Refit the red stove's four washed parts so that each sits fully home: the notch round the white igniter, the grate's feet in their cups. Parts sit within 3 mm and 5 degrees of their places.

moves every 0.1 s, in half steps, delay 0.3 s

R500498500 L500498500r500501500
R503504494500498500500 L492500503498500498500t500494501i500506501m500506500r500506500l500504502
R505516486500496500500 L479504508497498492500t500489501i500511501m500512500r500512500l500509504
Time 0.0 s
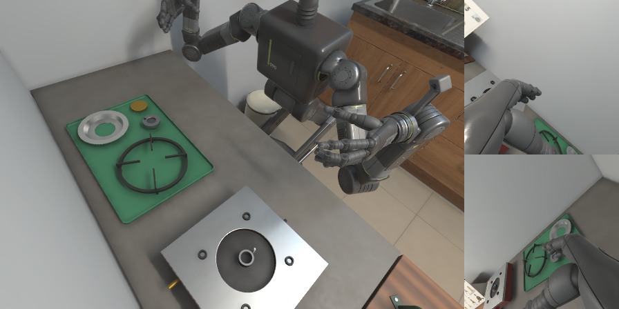C551 R464586459539516409410529466096t515488623i521606624m504606625r487607622l472604602e468649527 L555580336406511533533500594096t515512623i521394624m504394625r487393622l472396602e617652355

R509528475500494500500 L458510514494498485500t500488501i500512501m500512500r500512500
R512536465500492500500 L438514518490498479500t500487500i500512500m500512500r500512500
R512542459500492500500 L419520522487496472500t500488500i500511500m500512500r500512500l501506503
R513544457500492500500 L409522525483496470500t500488500i500511500m500512500r500512500l501510503e500442462
R512544459500492500500 L405524526481496468500t500487500i500511500m500512500r500512500l501515502e484434458
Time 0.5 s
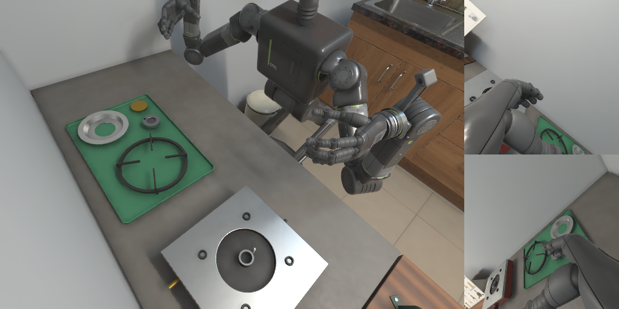C551 R467593453544516412412529462096t515488623i521606624m504606625r487607622l472604602e471654524 L544583339408525530532501595072t515496624i521411626m504409625r488409622l472405606e618649353

R512542459500490500500 L403526526481496468500t500489500i500511500m500512500r500512500l500514501e462432458
R510536465500492500500 L403524528481496470500t500501500i500501500m500501500r500505500l500507500e436440463
R507528475500494500500 L403524528479498470500t500492499i500505499m500503499r500504500l500505500e408452472
R505516486 L403524528477498471500t500499500i500504500m500503500r500502500l500502500
L402524530477498471500t500496500l500503500
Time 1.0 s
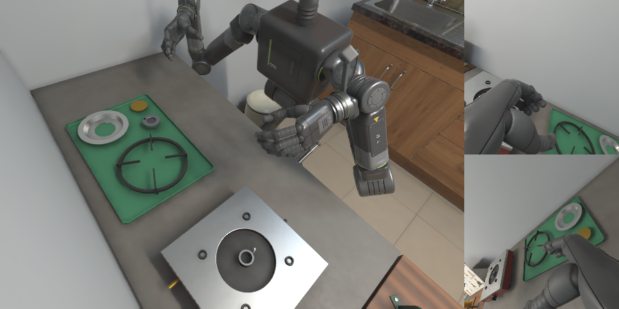C551 R470604442550516415415529455096t515488623i521606624m504606625r487607622l472604602e479663518 L520591344418553522530508595043t515483624i521424626m504425625r488425622l473422609e611632342

L402524530477498471500t500494499i500503500m500501500
L402526530477500471500t501481496i500509498m500504499l500501500
L404528530475500473500t500500501i500499500m500501500
L405530528475500473500t500506501
L405532528475500473500i500495501
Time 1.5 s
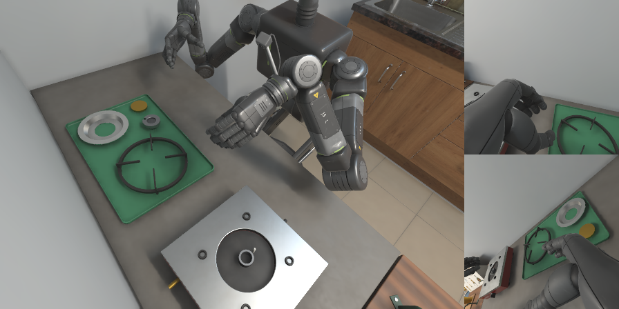C551 R470606441551516416416529454096t515488623i521606624m504606625r487607622l472604602e481665518 L494599351436577507533519593029t515473623i521431625m504427625r488427622l473425609e582622341

L403534528475502473500t500504500
L405538528474504475500e421470540
L405542528474504475500e425472544
L407548526476504475500
L411554525478504476500
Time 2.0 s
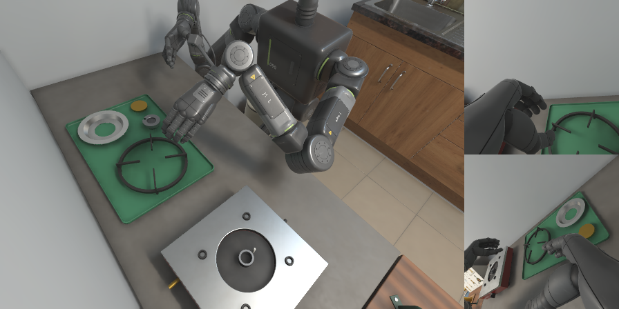C551 R470606441551516416416529454096t515488623i521606624m504606625r487607622l472604602e481665518 L468609357458590488541531586036t515479624i521428625m504428625r488427622l473425609e558614350

L421558522482506480500
L440560518488504483500
L463554510493504487500
L481542504499502492500
L496524500
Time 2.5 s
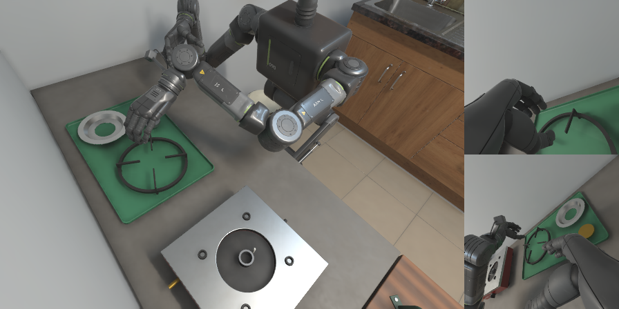C551 R470606441551516416416529454096t515488623i521606624m504606625r487607622l472604602e481665518 L446624362478593471551536578036t515479624i521428625m504428625r488427622l473425609e540611365

L500510500
L502500500
hold
hold
hold
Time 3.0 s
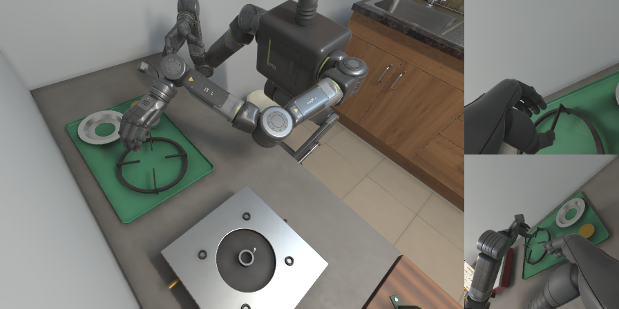C551 R470606441551516416416529454096t515488623i521606624m504606625r487607622l472604602e481665518 L443631363481594471553535577036t515479624i521428625m504428625r488427622l473425609e538613368

hold
R504496498 L506496501
hold
R504496500
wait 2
B500500498
B500500489
